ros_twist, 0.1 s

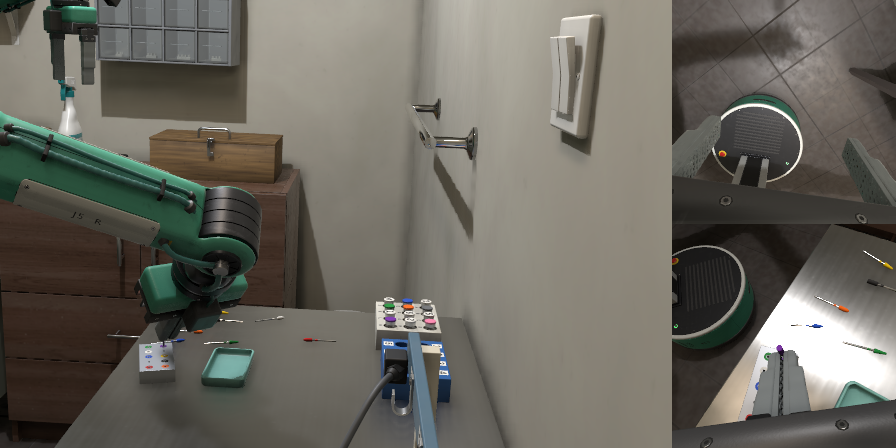R 412 -670 44, 8 68 -73, 99 -11 0, 1. L 574 -71 306, 0 0 -100, 0 -100 0, 110. Camera -43 -1442 392, 67 71 -23, 73 -68 4

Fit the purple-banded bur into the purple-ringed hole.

right_twist: {linear: {x: 0.002, y: -0.003, z: -0.004}, angular: {x: 0.00, y: 0.00, z: 0.00}}
right_gripper: {position: 0.000}
left_twist: {linear: {x: 0.000, y: 0.000, z: 0.000}, angular: {x: 0.00, y: 0.00, z: 0.00}}
left_gripper: {position: 0.110}
